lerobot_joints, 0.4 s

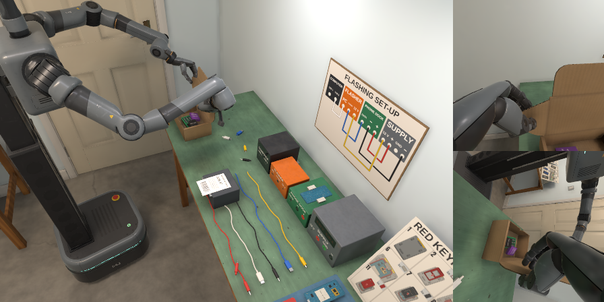R joints 34 39 -3 70 93 -96 -134, 629 -285 174, 54 43 -72, -63 77 -1, 18, tips 16 24 124, 24 57 125, 6 60 124, -13 49 115. L joints 78 43 -94 69 -93 18 -120, 683 -9 168, 2 -57 -82, -100 -3 -1, 8, tips 17 -35 124, 25 -59 124, 6 -59 125, -14 -63 121. Torso joints 724. Base. Camera 73 -1282 990, 39 62 -68, 84 -54 0
{"right_j1.pos": 33.6, "right_j2.pos": 39.4, "right_j3.pos": -2.6, "right_j4.pos": 70.4, "right_j5.pos": 93.3, "right_j6.pos": -96.4, "right_j7.pos": -134.1, "right_grip.pos": 19, "right_thumb_x.pos": 16.2, "right_thumb_y.pos": 24.3, "right_thumb_z.pos": 123.6, "right_index_x.pos": 24.4, "right_index_y.pos": 57.4, "right_index_z.pos": 124.8, "right_middle_x.pos": 5.6, "right_middle_y.pos": 60.3, "right_middle_z.pos": 124.3, "right_ring_x.pos": -12.8, "right_ring_y.pos": 48.7, "right_ring_z.pos": 114.6, "left_j1.pos": 78.4, "left_j2.pos": 43.3, "left_j3.pos": -93.9, "left_j4.pos": 68.5, "left_j5.pos": -92.6, "left_j6.pos": 17.6, "left_j7.pos": -119.5, "left_grip.pos": 8, "left_thumb_x.pos": 17.2, "left_thumb_y.pos": -35.2, "left_thumb_z.pos": 123.6, "left_index_x.pos": 24.6, "left_index_y.pos": -59.4, "left_index_z.pos": 124.4, "left_middle_x.pos": 5.6, "left_middle_y.pos": -59.4, "left_middle_z.pos": 124.5, "left_ring_x.pos": -14.0, "left_ring_y.pos": -62.7, "left_ring_z.pos": 121.1, "t1.pos": 723.8, "forward.pos": 0.0, "left.pos": 0.0, "turn_left.pos": 0.0}

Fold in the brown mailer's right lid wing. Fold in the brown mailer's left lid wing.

{"right_j1.pos": 30.4, "right_j2.pos": 39.0, "right_j3.pos": -3.1, "right_j4.pos": 74.7, "right_j5.pos": 92.7, "right_j6.pos": -95.8, "right_j7.pos": -131.3, "right_grip.pos": 0, "right_thumb_x.pos": 16.3, "right_thumb_y.pos": 26.7, "right_thumb_z.pos": 123.6, "right_index_x.pos": 24.3, "right_index_y.pos": 50.9, "right_index_z.pos": 124.9, "right_middle_x.pos": 5.6, "right_middle_y.pos": 52.9, "right_middle_z.pos": 124.3, "right_ring_x.pos": -12.7, "right_ring_y.pos": 53.3, "right_ring_z.pos": 120.7, "left_j1.pos": 83.8, "left_j2.pos": 43.1, "left_j3.pos": -95.0, "left_j4.pos": 78.9, "left_j5.pos": -129.2, "left_j6.pos": 30.6, "left_j7.pos": -69.4, "left_grip.pos": 3, "left_thumb_x.pos": 17.2, "left_thumb_y.pos": -41.6, "left_thumb_z.pos": 123.6, "left_index_x.pos": 24.7, "left_index_y.pos": -61.3, "left_index_z.pos": 124.3, "left_middle_x.pos": 5.6, "left_middle_y.pos": -60.4, "left_middle_z.pos": 124.5, "left_ring_x.pos": -13.9, "left_ring_y.pos": -63.3, "left_ring_z.pos": 121.1, "t1.pos": 720.5, "forward.pos": -0.2, "left.pos": 0.0, "turn_left.pos": 0.0}
